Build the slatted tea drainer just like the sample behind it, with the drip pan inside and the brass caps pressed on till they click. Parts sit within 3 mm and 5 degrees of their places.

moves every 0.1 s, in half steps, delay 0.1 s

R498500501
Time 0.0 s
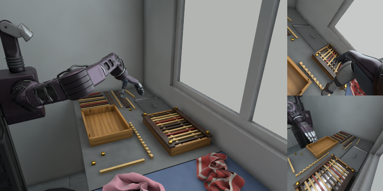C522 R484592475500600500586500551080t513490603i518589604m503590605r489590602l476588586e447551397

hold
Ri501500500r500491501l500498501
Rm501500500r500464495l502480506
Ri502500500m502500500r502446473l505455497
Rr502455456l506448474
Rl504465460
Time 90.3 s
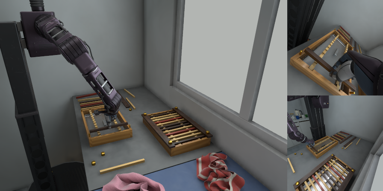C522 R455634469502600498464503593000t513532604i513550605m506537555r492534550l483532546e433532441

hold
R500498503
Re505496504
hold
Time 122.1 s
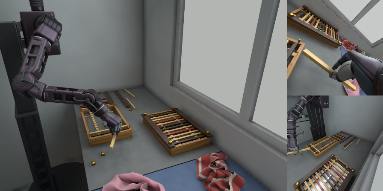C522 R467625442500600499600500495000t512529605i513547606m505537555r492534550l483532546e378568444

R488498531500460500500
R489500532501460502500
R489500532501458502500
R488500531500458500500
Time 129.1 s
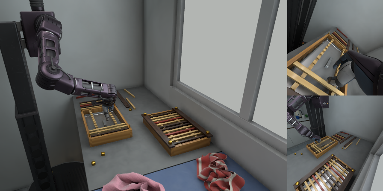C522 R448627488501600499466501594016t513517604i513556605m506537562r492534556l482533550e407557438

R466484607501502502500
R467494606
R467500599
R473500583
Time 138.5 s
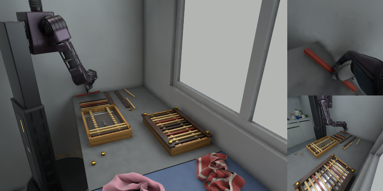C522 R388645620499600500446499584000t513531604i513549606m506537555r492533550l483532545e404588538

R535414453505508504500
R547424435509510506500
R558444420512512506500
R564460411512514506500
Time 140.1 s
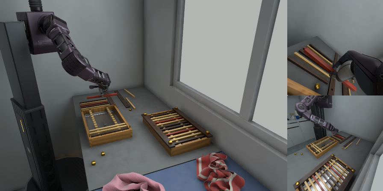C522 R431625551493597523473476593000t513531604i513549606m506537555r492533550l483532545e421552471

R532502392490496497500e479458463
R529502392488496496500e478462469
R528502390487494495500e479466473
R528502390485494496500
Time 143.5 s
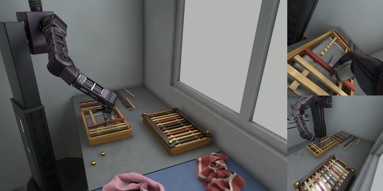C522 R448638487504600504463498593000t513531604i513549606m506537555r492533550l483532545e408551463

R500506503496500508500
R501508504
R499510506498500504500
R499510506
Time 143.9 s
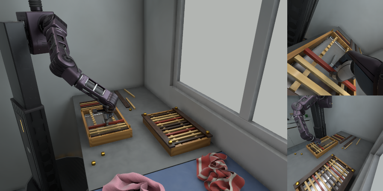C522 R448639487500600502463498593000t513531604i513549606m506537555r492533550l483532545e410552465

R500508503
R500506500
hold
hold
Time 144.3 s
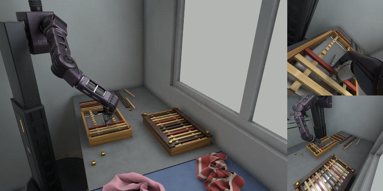C522 R448641487499600502463498593000t513531604i513549606m506537555r492533550l483532545e411554466

R500500503
hold
hold
hold
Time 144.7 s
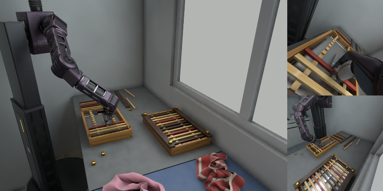C522 R448641487499600502463498593000t513531604i513549606m506537555r492533550l483532545e411554466

Rt501506498i501494498
Rt500501500i500499500
Rt500498500i500502500
Rt500496500i500504500
Rt500493499i499506499m500500502r500500501l500500501
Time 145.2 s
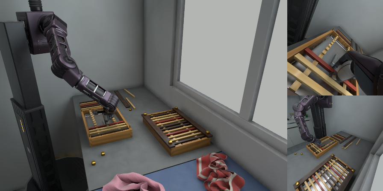C522 R448641487499600502463498593002t513529605i513551606m506537555r492533550l483532545e411554466

Rt500492500m500501503r500500503
Rt500492500i499503500m500500504l500501503
Rt500492500
Rt500492501i500499500r500500502l500500502
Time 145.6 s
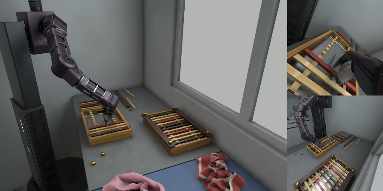C522 R448641488499600502463498593008t513526603i512557605m506537558r492533552l483532547e411554466

Rt500491501m500500502
R500490500l500500501
R499474498t499490502r500500501l500500501
R502456513500504500500m499500502
R504442541500512500500l500500501e498452472
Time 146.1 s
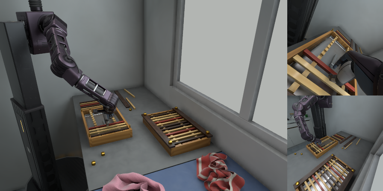C522 R448639488500600501463499593011t513523604i512556605m506537560r492533554l482532549e410552465

R509444575500520500500t500501500r500501501e501456477
R510458598500528500500t500505500m500500501e509472489
R514474613500532500500t500506500m500500501
R516486616500534500500
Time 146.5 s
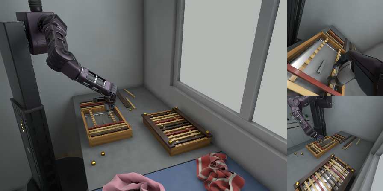C522 R450629499500600501474499597015t512518605i512556605m505537561r492534555l482532550e410544460

R515492619500534500500t500502500
R514496617502534499500
R515498619502534499500e563496537
R516500616500534500500e568498545
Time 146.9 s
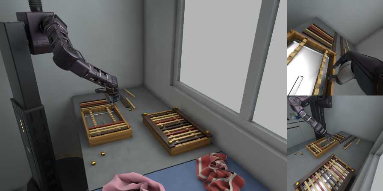C522 R453628522500600500497500600011t512522605i512556605m505537562r492534555l482532550e418544464

R516500616500532500500e551522547
R514498617502532499500e510566545
R513498618502534499500
R514498617500536500500
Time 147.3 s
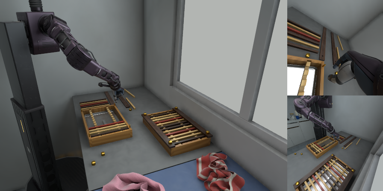C522 R456628545500600501519499598011t512523605i512556605m505537562r492534555l482532550e427548472

R515498619500536500500
R516498616500534500500
R515500614499534498500
R515500614499534498500
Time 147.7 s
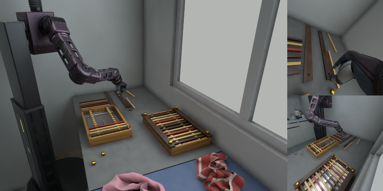C522 R459627568500600501541499591011t512523605i512556605m505537562r492534555l482532550e421570488

R514500617500534500500
R514500617500532500500
R513500616499532498500
R514500613499532498500
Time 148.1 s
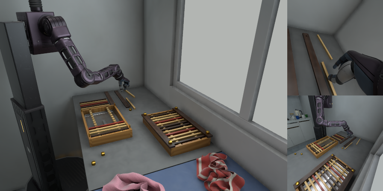C522 R463628590499600500561500579011t512523605i512556605m505537562r492534555l482532550e418582512

R513504608500532497500
R512510604502530499500
R509518599500528500500e501480612
R511526592500528500500e507468607
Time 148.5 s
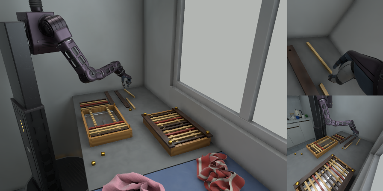C522 R466629612500600500577500564011t512523605i512556605m505537562r492534555l482532550e416584537

R512536580499524498500
R508546563500518497500
R501552543500512497500
R499548523502508499500
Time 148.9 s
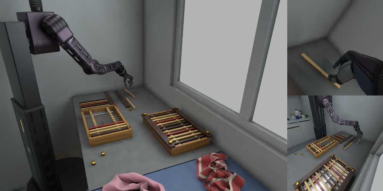C522 R468635628500600500586500551011t512523605i512556605m505537562r492534555l482532550e417577558

R499536506
hold
hold
hold
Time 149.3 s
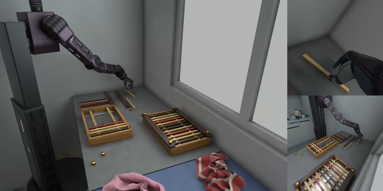C522 R469643631500600500588500548011t512523605i512556605m505537562r492534555l482532550e417572566

R497500500
hold
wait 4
R496498498
hold
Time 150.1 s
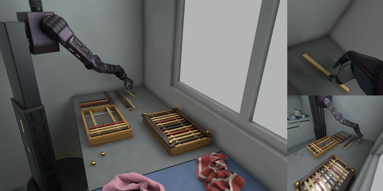C522 R469643631500600501588500548011t512523605i512556605m505537562r492534555l482532550e417572566

hold
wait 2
Re502506496
R497496500e500520490
Re500534486
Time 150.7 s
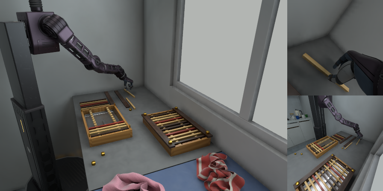C522 R468643631500600501588500548011t512523605i512556605m505537562r492534555l482532550e417573565

Re500544483
R500498500e501548484
Re501548487
R498500501e502544489
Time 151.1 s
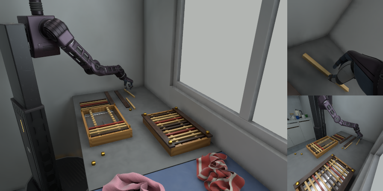C522 R468642631500600501588500548011t512523605i512556605m505537562r492534555l482532550e417581562

Re501534492
R497500500e502524496
Re500512497
hold
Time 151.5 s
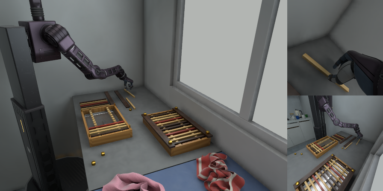C522 R468643631500600501588500548011t512523605i512556605m505537562r492534555l482532550e417588560

hold
R498510501t500498500i500502500
R498520501497498500500
R498526501
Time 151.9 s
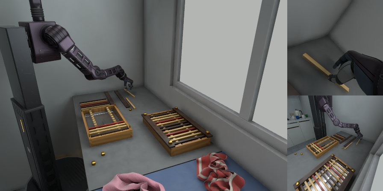C522 R469643631500600501588500548011t512522605i513556605m505537562r492534555l482532550e417588560

R498526501
R498526501
R497522500
R497512500
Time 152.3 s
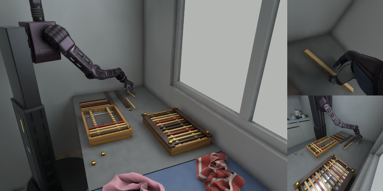C522 R469649631500600499587500549014t512521605i513558605m505537562r492534555l482532550e417587562

hold
hold
Rt500507500i500495500
hold
hold
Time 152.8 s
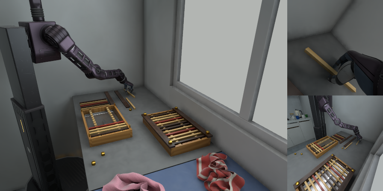C522 R469650631500600499587500549013t512521605i513557605m505537562r492534555l482532550e417587563

R497500500t500506500i500495500
Rt500506500i500495500
hold
Rt500502499i500498499
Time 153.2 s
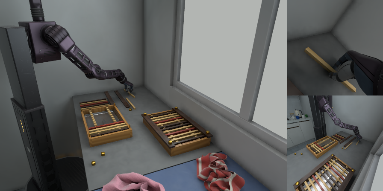C522 R469650631500600499587500549002t512529605i513551606m505537562r492534555l482532550e417587563

Rt501506498i501494498
Rt502511496i502490496m500500497r500500498l500500498
Rt502513495i502488496l501500498
Rr500500497
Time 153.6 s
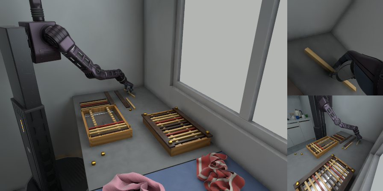C522 R469650631500600499587500549000t512530605i513550605m505537562r492534555l482532550e417587563

Rm500500497l501501498
Ri502488496r499500498
Rm500500497r499500498l500500498
hold
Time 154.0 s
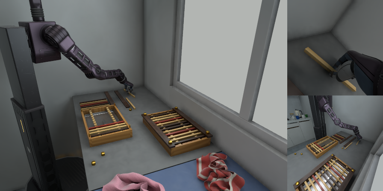C522 R469650631500600499587500549000t513531604i513550605m505537558r492534552l483533547e417587563

Rm500500498r500500498l500500498
Rm500500498l501499500
Rl501499500
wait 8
R497480500
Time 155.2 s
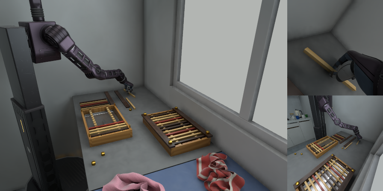C522 R469650631500600499587500549000t513531604i514550605m505537555r492534550l483532546e417587563

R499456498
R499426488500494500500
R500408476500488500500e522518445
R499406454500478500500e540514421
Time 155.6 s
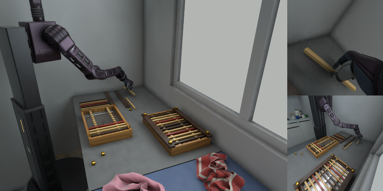C522 R469643630500600499587500550000t513531604i514550605m505537555r492534550l483532546e417589559

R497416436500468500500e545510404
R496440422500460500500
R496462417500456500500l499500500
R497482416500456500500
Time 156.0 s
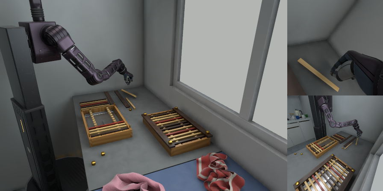C522 R469627619501600500576499565000t513536603i514544604m505537555r492534550l483532546e424591542

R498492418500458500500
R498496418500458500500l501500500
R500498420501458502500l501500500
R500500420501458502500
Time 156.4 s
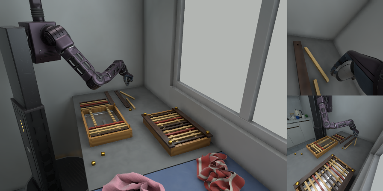C522 R468624603501600500554499584000t513536602i514544604m505537555r492534550l482532546e429589522

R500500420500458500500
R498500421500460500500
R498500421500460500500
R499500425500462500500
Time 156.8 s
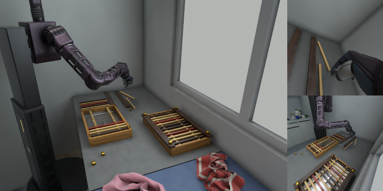C522 R468624587501600501527499596000t513536602i514544604m505537555r492534550l482532546e433582504

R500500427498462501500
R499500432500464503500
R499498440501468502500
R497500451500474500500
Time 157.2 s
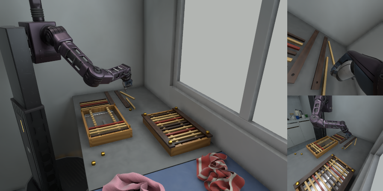C522 R468624572501600501502499600000t513536602i514544604m505537555r492534550l482532546e435573493

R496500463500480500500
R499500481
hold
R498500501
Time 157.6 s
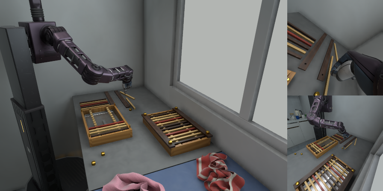C522 R468624564500600502488498599000t513536602i514544604m505537555r492534550l482532546e435569488

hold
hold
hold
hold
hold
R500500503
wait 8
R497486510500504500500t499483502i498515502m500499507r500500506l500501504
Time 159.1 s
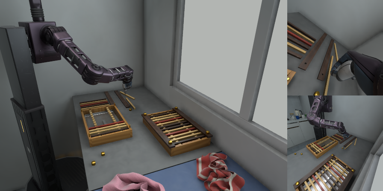C522 R468625564500600502488498599000t513536602i514544604m505537555r492534550l482532546e436569488

R495474521500508500500
R493470542503518500500r500501504
R488476560504528499500r500500502
R486484574506536501500m500500501l500500501
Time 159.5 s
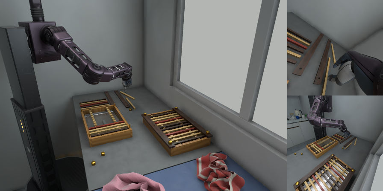C522 R467620570500600503496497600014t512521604i513559606m505536561r492534555l482533549e436569489

R485490579507538500500
R486494581506538498500
R486496581506538498500e478558562
R486496581506538498500
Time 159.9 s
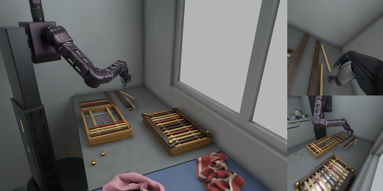C522 R465618585502600506522493597016t512519604i512559606m505536562r492533556l482533550e435577497

R486498581506540498500
R485500579506540498500
R485502579505538497500
R485508576507536495500
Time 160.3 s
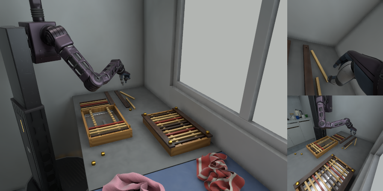C522 R463618601504599510547489588016t512519604i512559606m505536562r492533556l482533550e429588512

R486516574504536495500
R487528568504534495500
R487540565504532495500
R489554557504528495500
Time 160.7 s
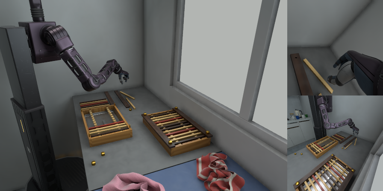C522 R461622615509599511566486574016t512519604i512559606m505536562r492533556l482533550e421595529

R491562546502522496500e467508547
R492570530500514497500e485502530
R497570517502508499500e493500517
R499558508502504499500e499498508
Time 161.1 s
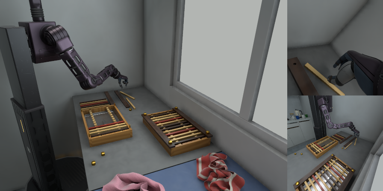C522 R460635624513599510575484564016t512519604i512559606m505536562r492533556l482533550e414597539

R497544502e507496503
R497524500e509496499
hold
hold
